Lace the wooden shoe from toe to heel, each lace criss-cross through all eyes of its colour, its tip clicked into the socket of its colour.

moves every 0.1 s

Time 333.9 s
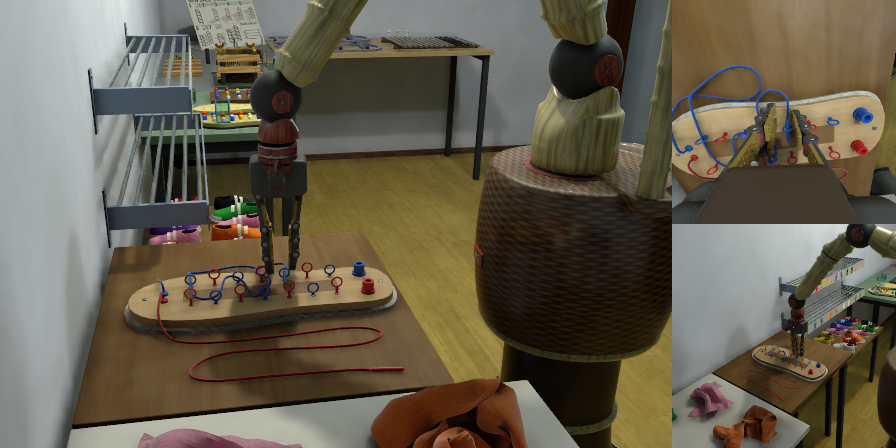C522 R476627525500600500600500507025e544481549

R501498500500497500500
R502497499500493500500
R503496496500492500500
R504496492500493500500
R505497486
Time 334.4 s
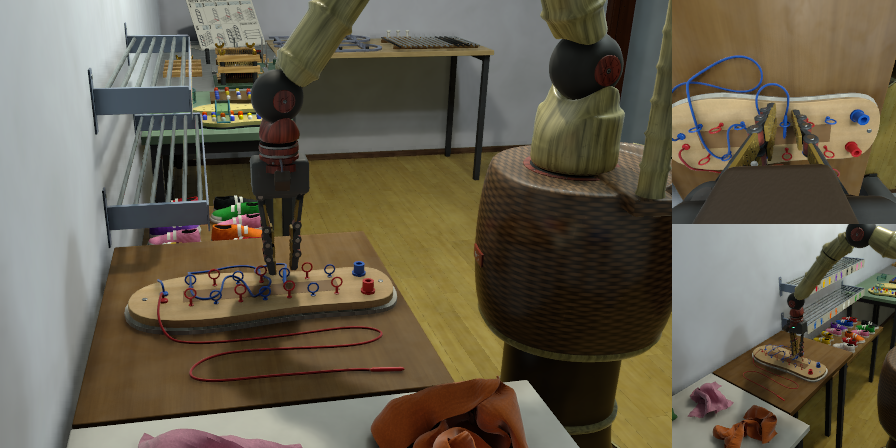C522 R477626522500600500598500517025e544481548

R506498478
R506498475
R505498479
R504499488
R502499496
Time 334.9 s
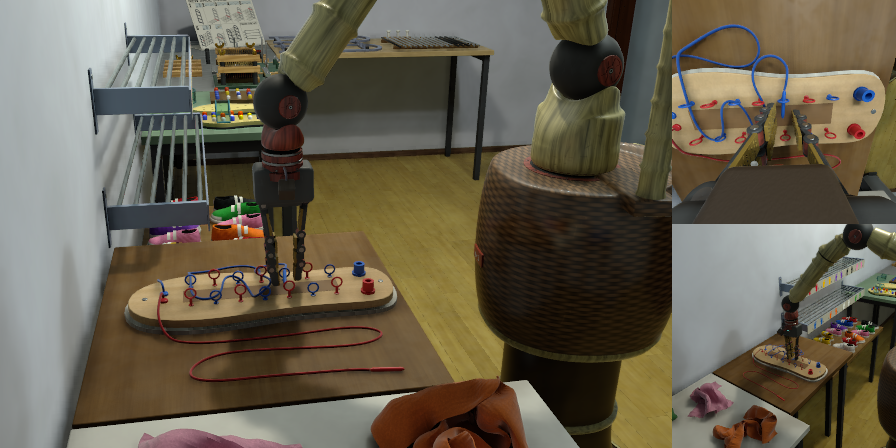C522 R479626512500600500598500517025e546481542

hold
hold
hold
hold
R501499500500503501488
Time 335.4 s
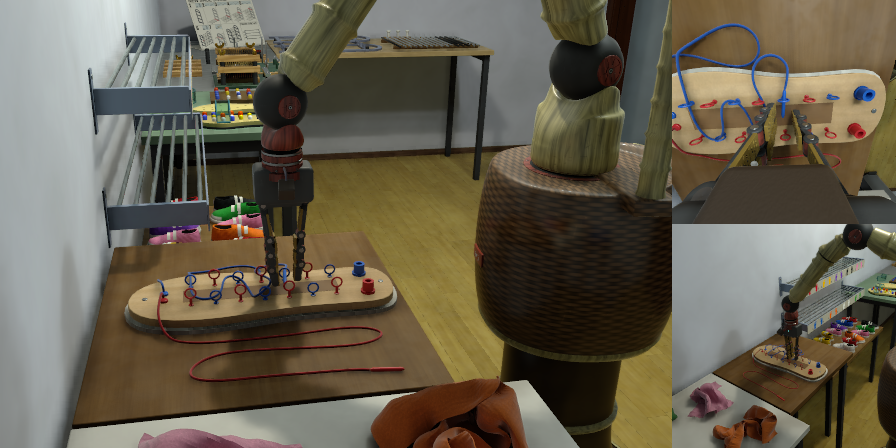C522 R479626512500600500599500517025e545481542

R500501500500507501500
R500502500500508500500
R500503501500507500500
R500504501500504500500
R500505501
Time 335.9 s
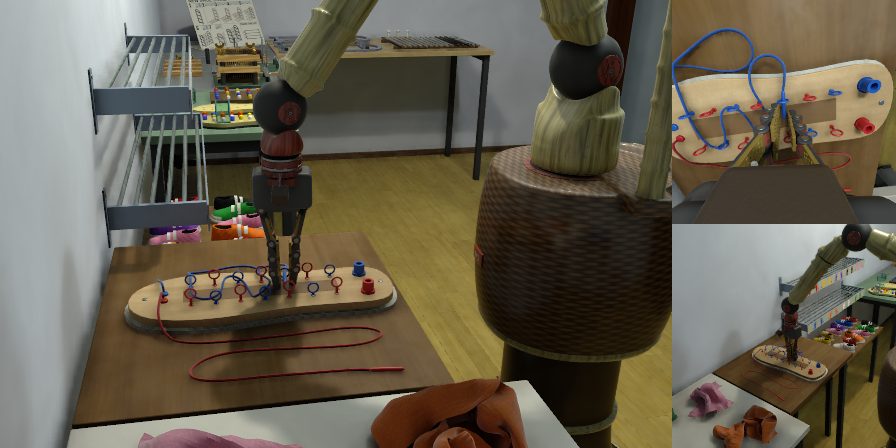C522 R478628512500600500600500507013e545483542

R501503501
hold
R501498501
hold
hold
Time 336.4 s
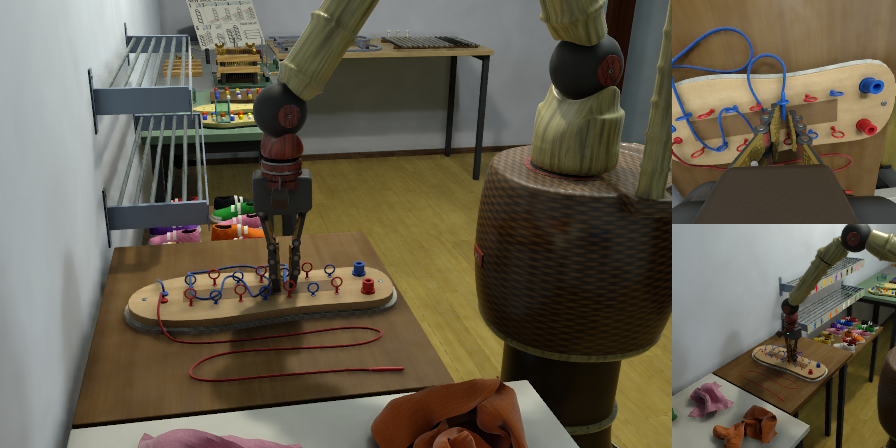C522 R478629512500600500600500507013e544483541

R501498501500500500487
hold
hold
hold
hold
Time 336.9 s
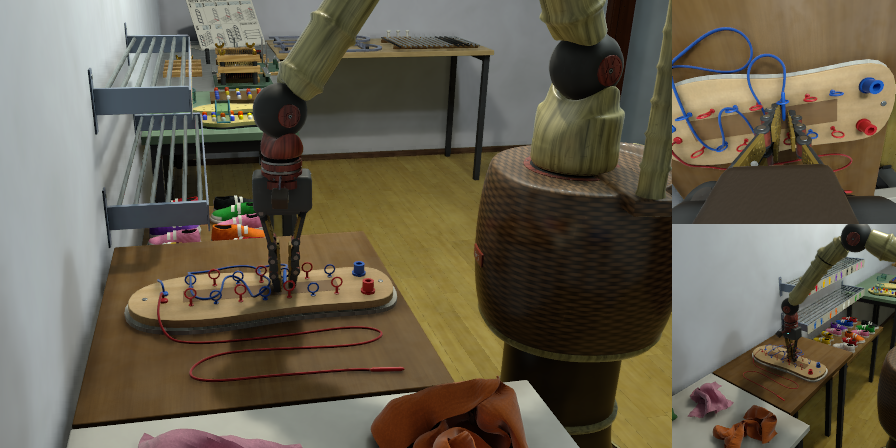C522 R478629512500600500600500507008e544483541

hold
hold
hold
hold
hold
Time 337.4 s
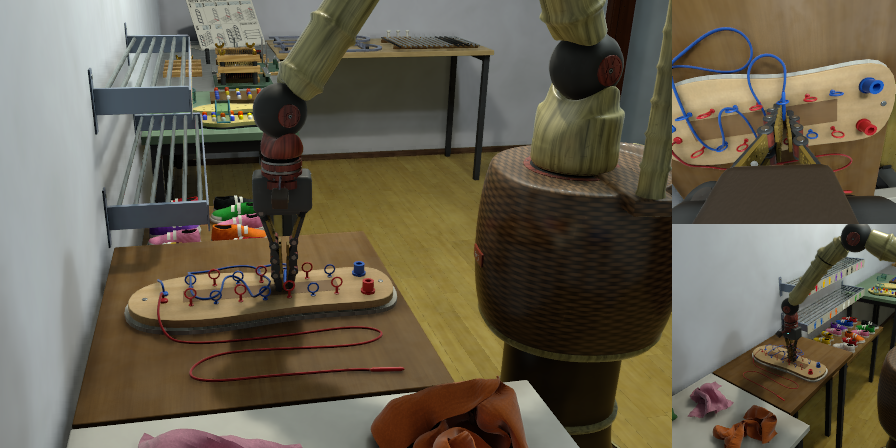C522 R478629512500600500600500507004e544483541

R501498500499497500500
R502497498499492500500
R503497496500486500500
R504496496500482500500
R507497498500477500500
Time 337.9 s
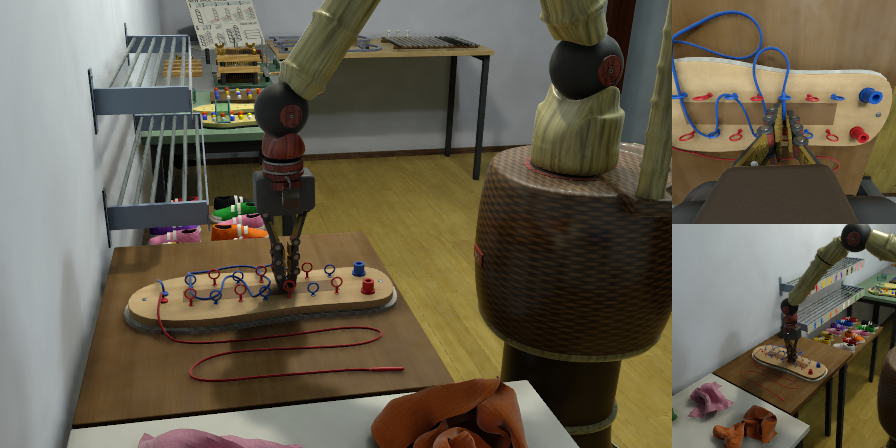C522 R479629510500600500596500527004e545483541

R511497501499473500500
R515497504500467500500
R518497505500462500500
R522497506500458500500
R527498506499456499500
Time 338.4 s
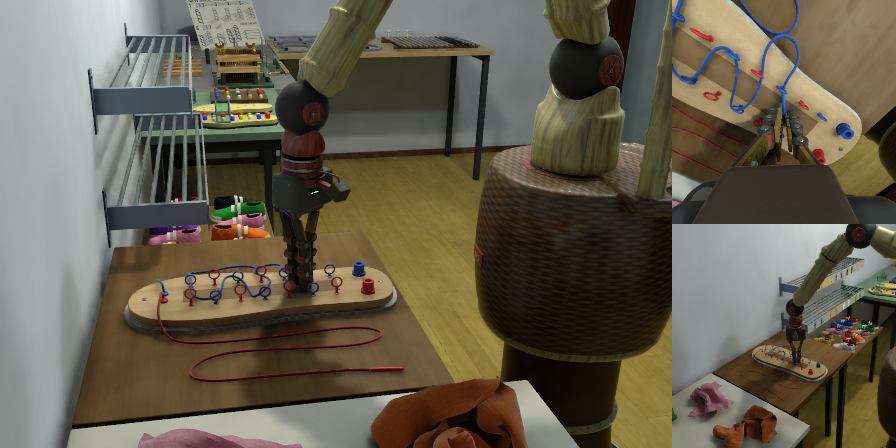C522 R487628512499600500562501579004e549480542

R531499507500457499500
R532499507500459499500
R528498505500464500500
R523498504500471499500
R518499503500479499500
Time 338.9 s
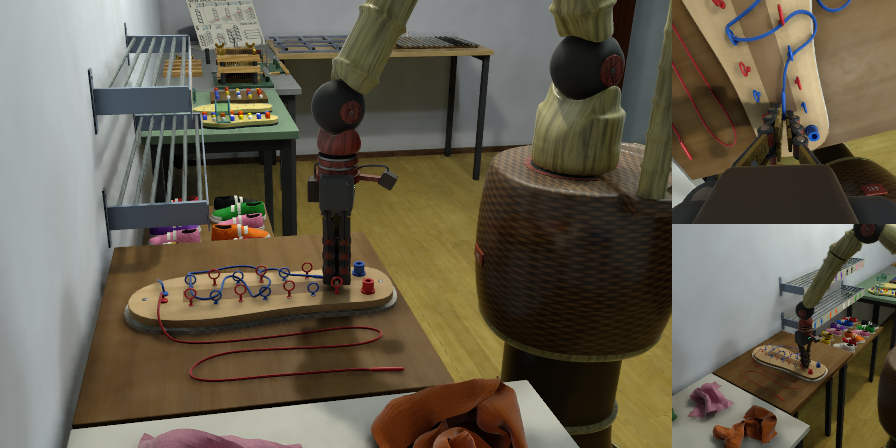C522 R501628514500600500504500600004e556475543

R515501503500488499500
R510501503500494500500
R506500502
hold
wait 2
R500498501500500500510
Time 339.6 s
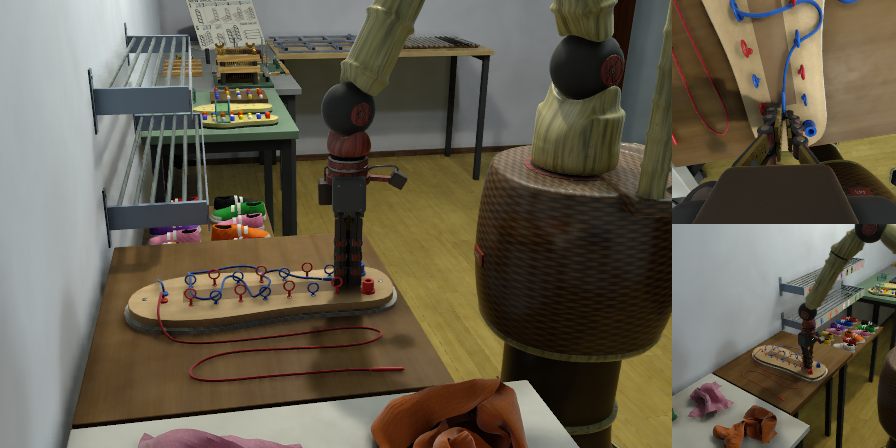C522 R504629514500600500496500600004e557474543

hold
hold
hold
hold
hold
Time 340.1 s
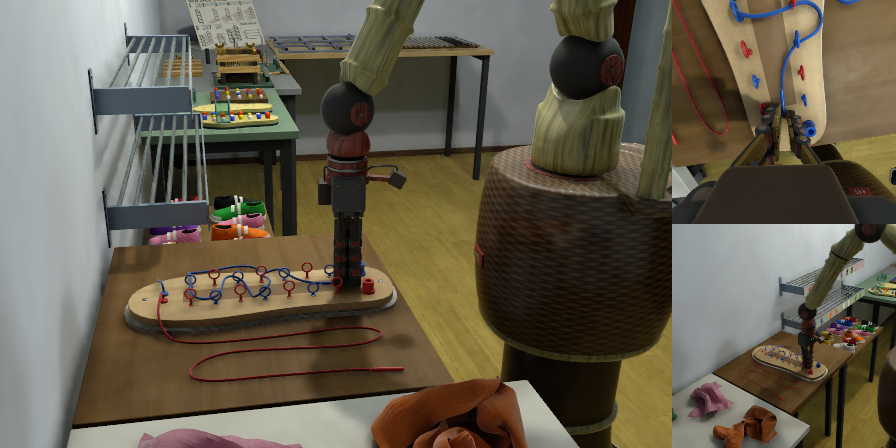C522 R504629514500600500496500600013e557474543

hold
hold
R498497501
R491495500
R482494500
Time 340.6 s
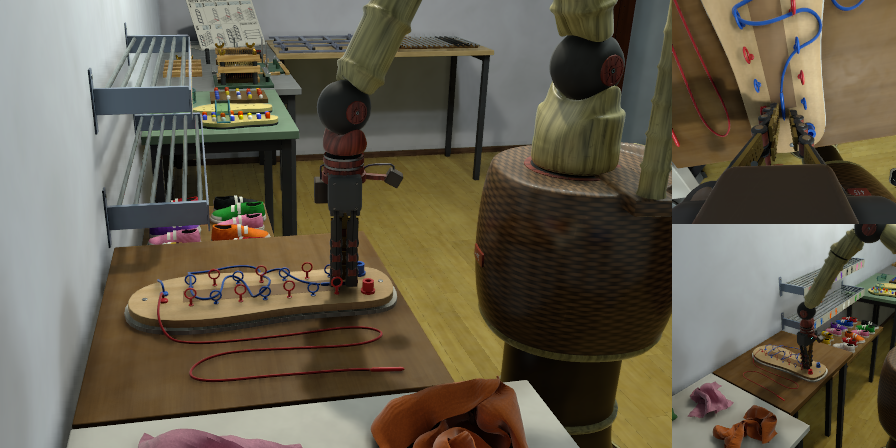C522 R502628514500600500496500600016e557474543

R473496500
R472498500
R476498499
R487498500
R495498501
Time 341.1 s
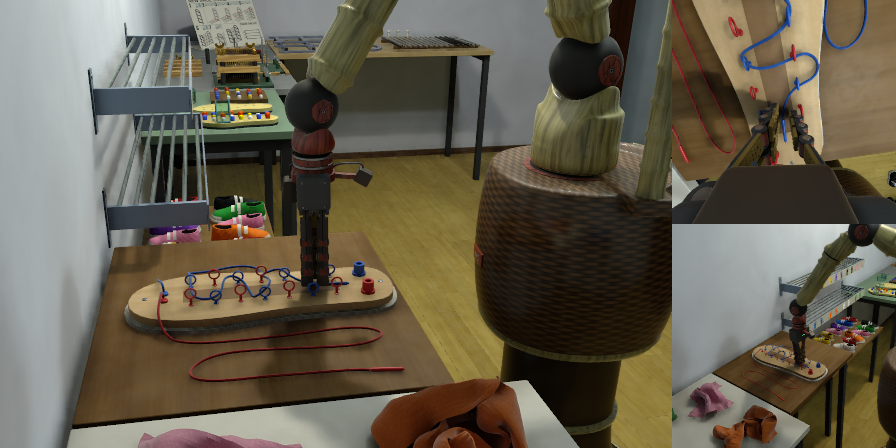C522 R491628514501600500496500600016e551478543

hold
hold
hold
hold
R501502499
R502505498500499500500
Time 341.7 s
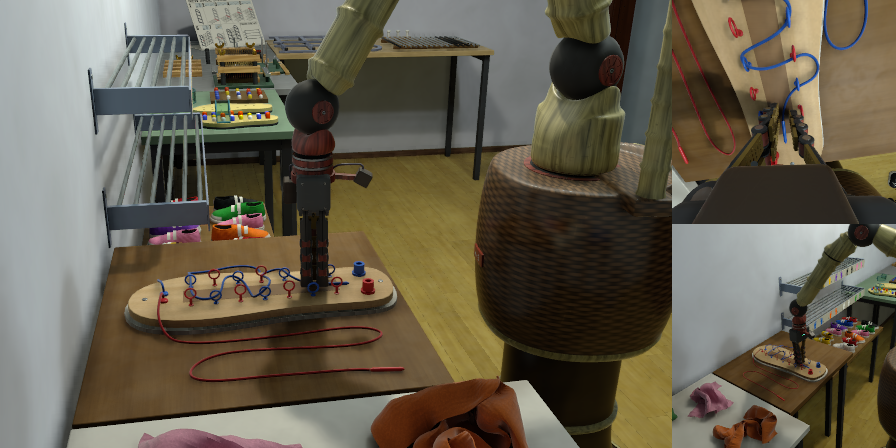C522 R491629514500600500496500600016e551478543

R502505498
hold
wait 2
R501500501500500500484
hold
hold
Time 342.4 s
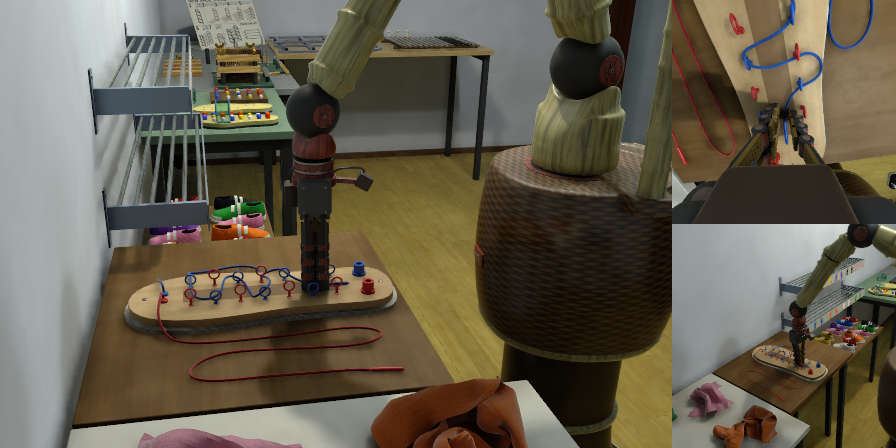C522 R491629513500600500495500600016e550479542

hold
hold
hold
R501499502
hold
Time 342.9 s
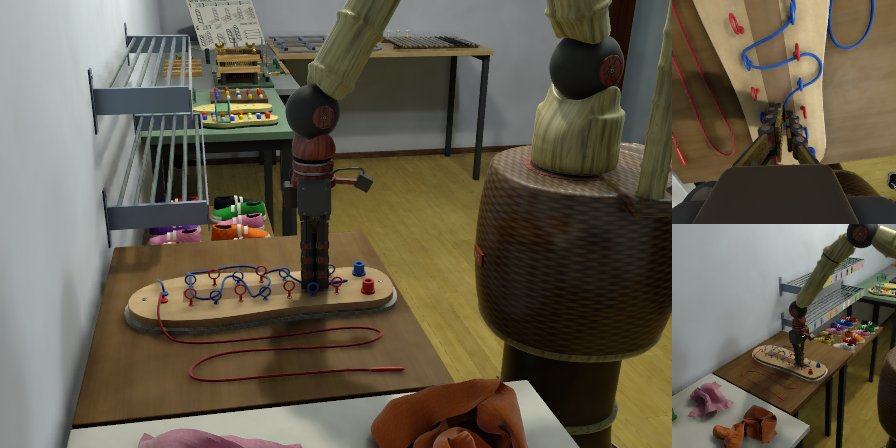C522 R491630513500600500495500600003e550479542

hold
hold
R501493500
R500485500
R501477500
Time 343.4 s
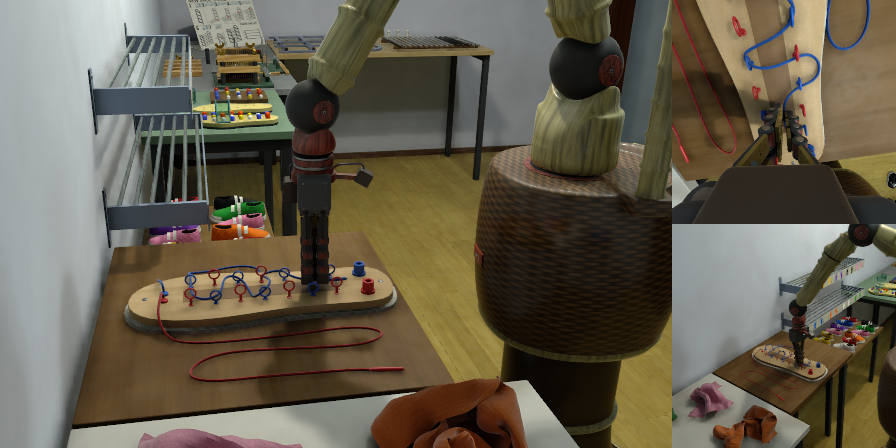C522 R491627513500600500495500600003e551478542

R502474499499501500500
R504478493500503500500
R507486484500505500500
R511495475500507500500
R514501467500508500500
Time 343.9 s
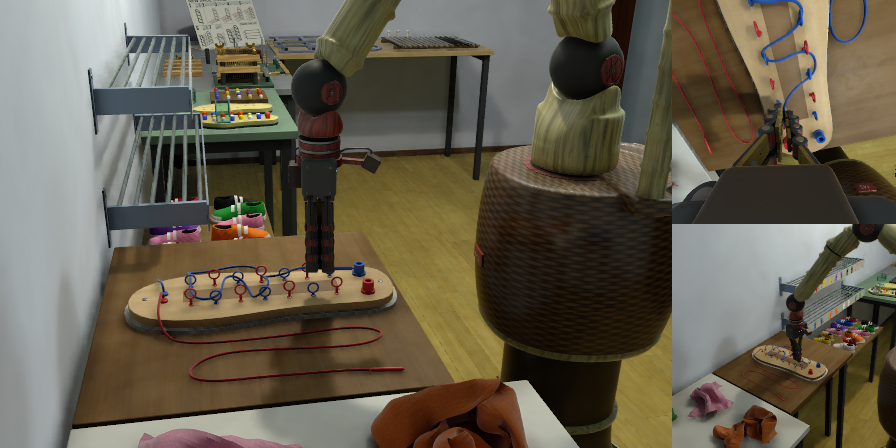C522 R494620505500600500503500600003e556474541

R517507464500506500500
R518514463500501500500
R516517465499496500500
R514515467499491500500
R510509467498485500500
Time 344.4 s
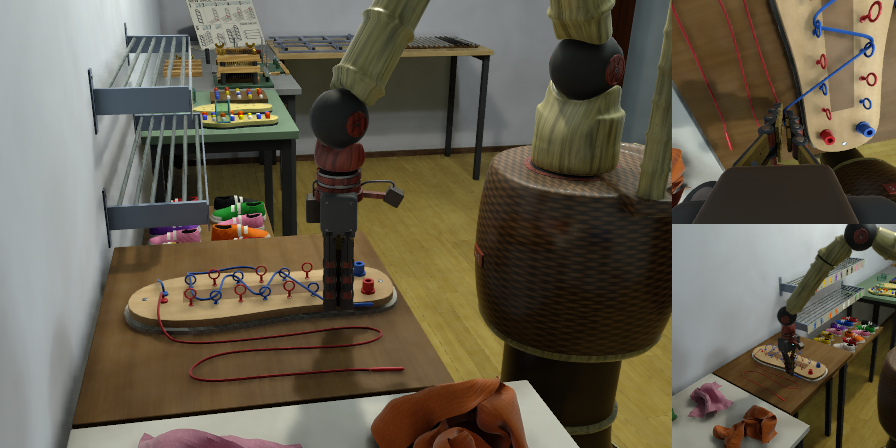C522 R501627487500600501499499600003e557479530

R508504467499479500500
R505500471499476500500
R502499478499475500500
R499498489499473500500
R496498501499468499500
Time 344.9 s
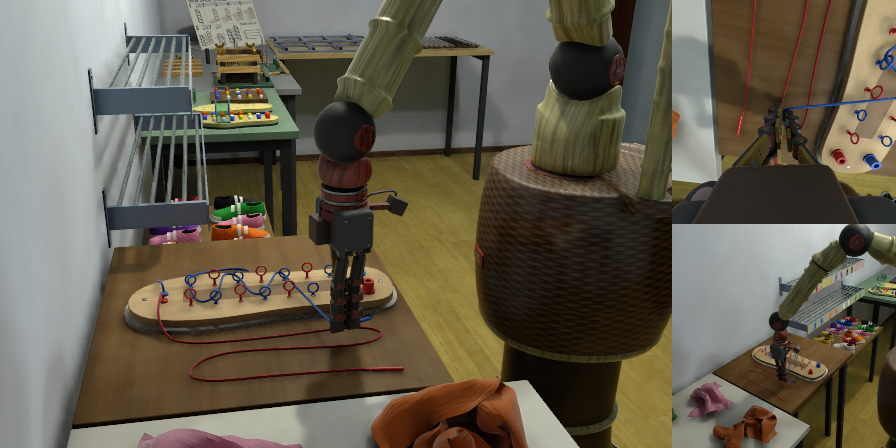C522 R502628476500600500456499590003e557483523

R494496509499462500500
R491495513499456500500
R491495516500452500500
R490497518500450500500
R490497518500454500500
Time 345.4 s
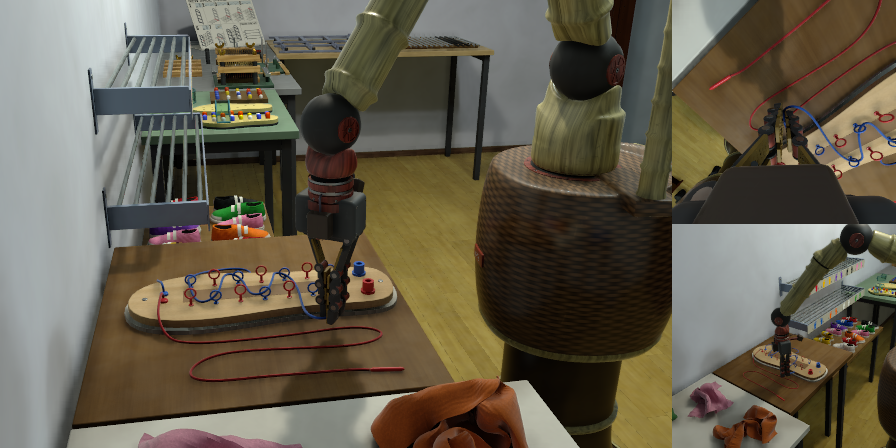C522 R497627483500600500405500533003e555482527

R490497518500460500500
R492497516500469500500
R494497512500478500500
R497498507500487501500
hold
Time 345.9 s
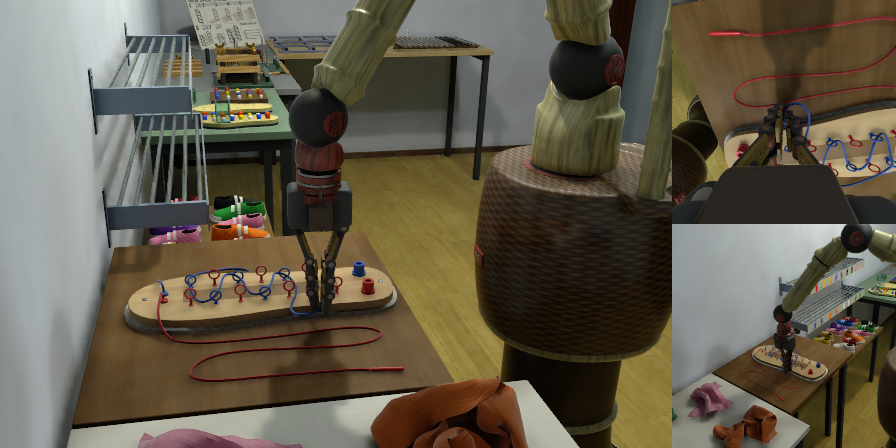C522 R493627488500600500400500491003e553481530

hold
R501498501500500500500
hold
hold
hold
R504498504500501500500
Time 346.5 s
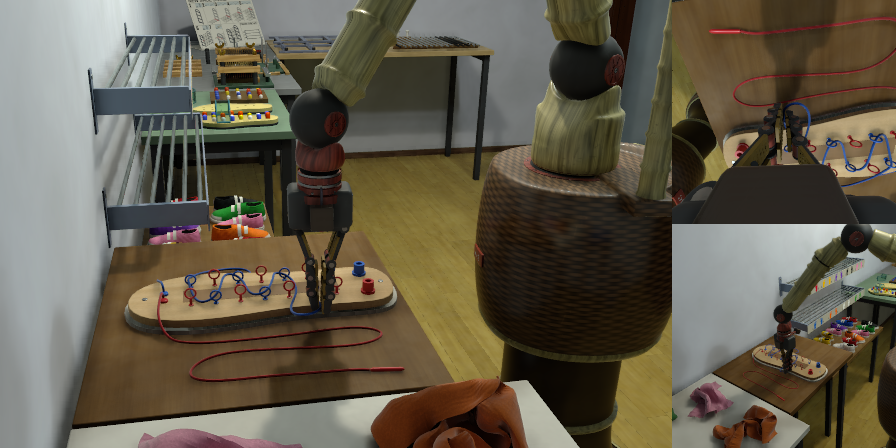C522 R493627488500600500400500491003e553481530

R506498508
R504498512500501500500
R499498514500501500500
R496499516
R495500517
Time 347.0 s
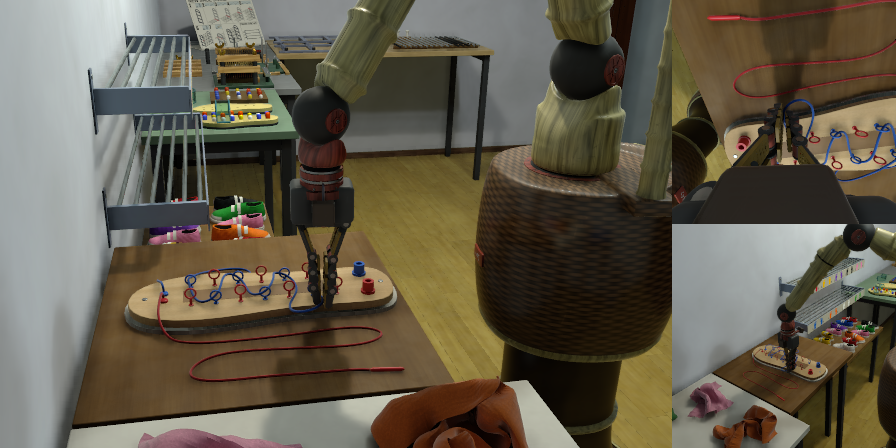C522 R494627494500600500400500493003e553480533

R495499516
R496499514
hold
hold
R501498501
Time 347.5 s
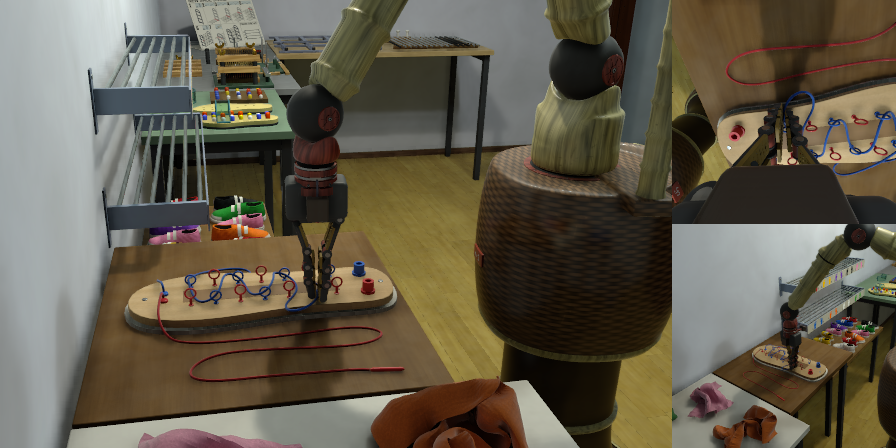C522 R492627499500600500400500493003e552480535

hold
hold
R501498501500500500522
hold
hold
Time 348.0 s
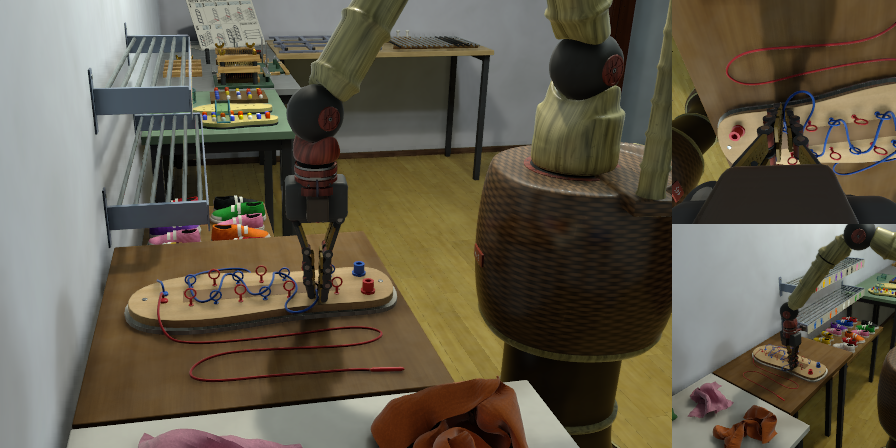C522 R492627499500600500400500493007e552480535

hold
hold
hold
hold
hold
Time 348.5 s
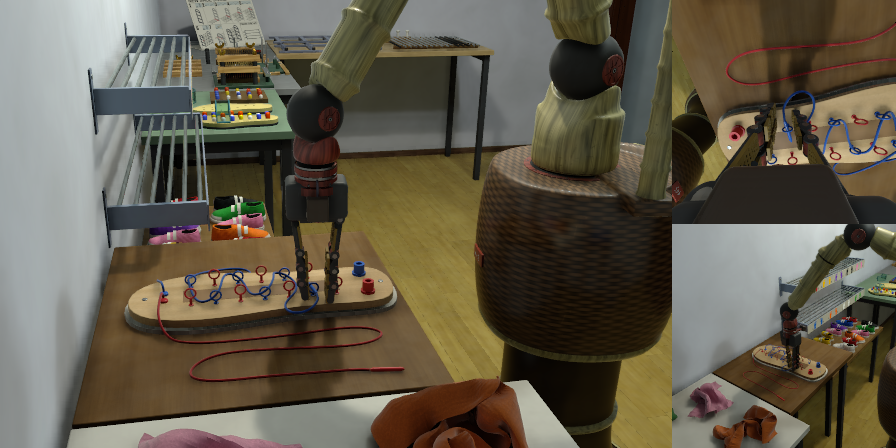C522 R492627499500600500400500493025e552480535

R500497502499498500500
R499495503499493500500
R498494506500492500500
R498495509500493500500
R497496516
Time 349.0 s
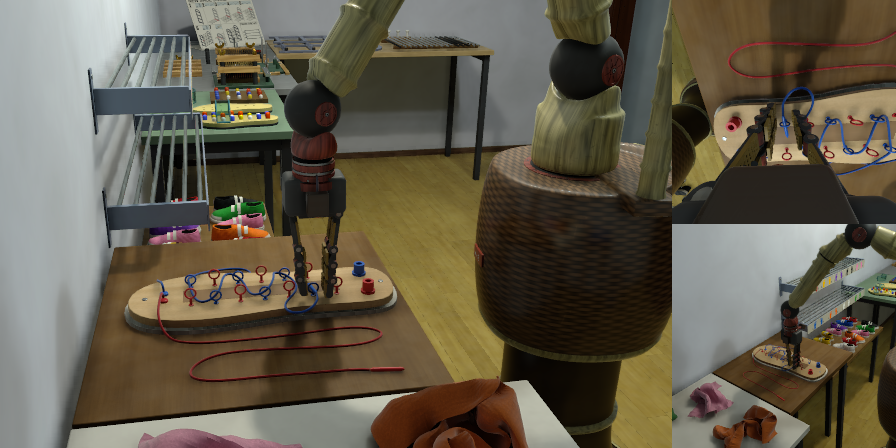C522 R491626501500600500401500483025e552479536

R496497525
R496498527
R498499523
R499498514
R500498507
